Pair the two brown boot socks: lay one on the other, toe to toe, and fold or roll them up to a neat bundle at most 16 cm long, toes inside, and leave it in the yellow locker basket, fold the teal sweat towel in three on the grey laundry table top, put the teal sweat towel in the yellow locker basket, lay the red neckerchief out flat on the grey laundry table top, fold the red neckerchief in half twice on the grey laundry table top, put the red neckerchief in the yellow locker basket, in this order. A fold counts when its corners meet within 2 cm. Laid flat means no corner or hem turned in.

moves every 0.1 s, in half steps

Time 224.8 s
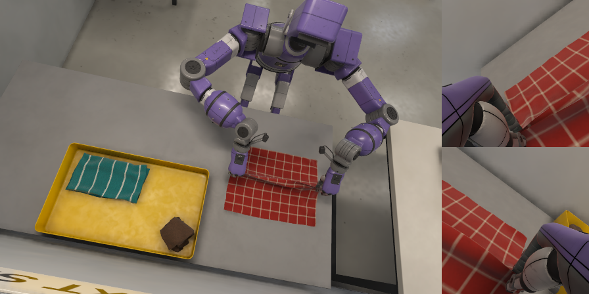C569 R543753318499600499482499402000t514542626i516555627m506544564r490541557e494703397 L630753303500600499518501598000t515462625i517448626m507456564r490459557e693721372

R494394456486500503500r500502499e512452492 L490394454486500503500r500499499e475460472
R490398440481500503500m500501499e517460489 L488398441481500503500m500499499
R488404432477500503500e521466485 L488404432478500505500r500499499
R488418423473500505500 L485420422473500505500
R487430412470500506500 L483430412469500505500
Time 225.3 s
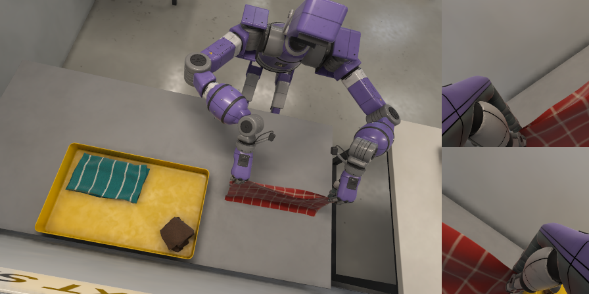C569 R541726301497598481483481403000t514542626i516555627m506545563r490543556e500693393 L627727286497598482517519597000t515462625i517448626m507455563r490457556e685712365

R484450403465500506500 L483450403465500506500
R482472395461500506500e534512474 L483472396462500506500
R481490391459500507500 L481492391459500507500
R482502393459500507500 L481504391459500507500
R483508410465500506500 L485508409465498506500
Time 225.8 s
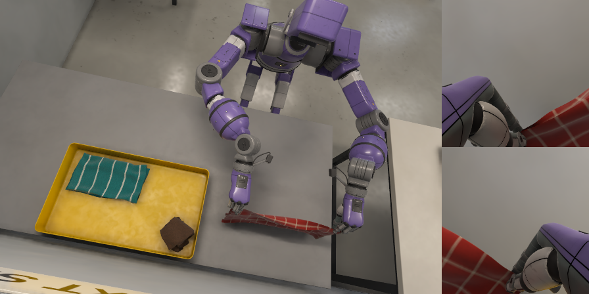C569 R536718272491586450485449415000t514542626i516555626m506545563r490543556e510697385 L621719257491587451515550585000t515462625i517448626m507455563r490457555e672713359

R488506432473500505500 L489506434473498505500
R494504462483500502500 L494504465483500502500
L497504486
hold
hold
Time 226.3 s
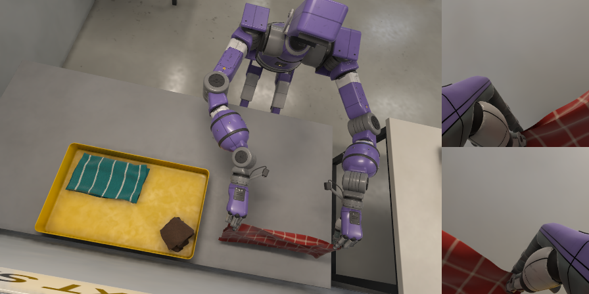C569 R534719263489579440486439422000t514542626i516555626m506545563r490543556e516701381 L620719247490580441514560579000t515462625i517448626m507455563r490457555e666715357

hold
R504512521504500498500 L504510521503500501500e526504507
R508524543510500497500e462496522 L507520546508500498500
R512532572519500497500 L513530574514500497500
R517536595525500496500 L516536597523500497500
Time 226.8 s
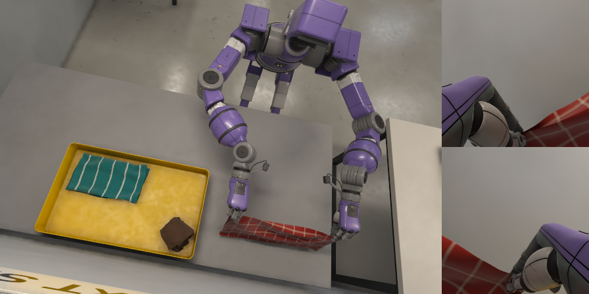C569 R536723271490583445485444418000t514542626i516555626m506545563r490543556e509701385 L621723256491583444514556581000t515462625i517448626m507455563r490457555e674717360

R518542607527498495500 L519542609528500497500
R518544612529498494500e446494543 L518544612529500494500
R519550609529500494500e456492538 L518552610529500494500
R518556603527500495500e466502531 L518558605529500494500
R518568601527500495500e470510529 L518568601529500496500
